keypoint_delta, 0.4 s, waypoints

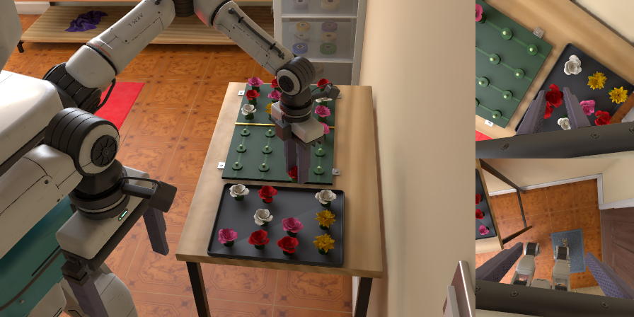R -192 589 421, 0 100 0, -44 0 -90, 128. L 78 798 854, 1 100 0, 51 -1 -86, 35. Base. Camera 889, -5 66 75, 100 7 0

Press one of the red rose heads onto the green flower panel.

R500500500500500501500500501 L508488590495500505501499495 B500500500
